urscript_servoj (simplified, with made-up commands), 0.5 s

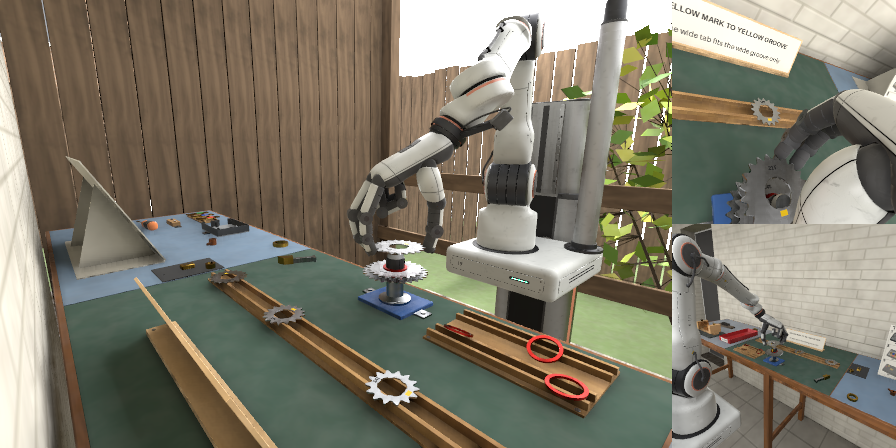R joints -19 0 118 -58 54 67, 585 75 124, 3 0 -100, 81 -58 2, 82, tips 22 14 177, 34 118 178, 9 118 178, -15 61 79, -31 59 72. Torso joints 459. Base. Camera 1059 499 302, -60 -77 -22, -78 62 -2
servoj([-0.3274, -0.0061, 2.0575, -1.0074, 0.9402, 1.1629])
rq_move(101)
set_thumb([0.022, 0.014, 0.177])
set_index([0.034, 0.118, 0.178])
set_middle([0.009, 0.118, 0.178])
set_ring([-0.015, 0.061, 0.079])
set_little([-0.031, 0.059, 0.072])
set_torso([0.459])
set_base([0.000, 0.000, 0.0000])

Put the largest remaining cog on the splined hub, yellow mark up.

servoj([-0.3121, -0.0157, 2.0900, -1.0278, 0.9669, 1.1943])
rq_move(129)
set_thumb([0.022, 0.023, 0.177])
set_index([0.034, 0.112, 0.178])
set_middle([0.009, 0.114, 0.177])
set_little([-0.031, 0.059, 0.073])
set_base([0.000, 0.000, 0.0004])
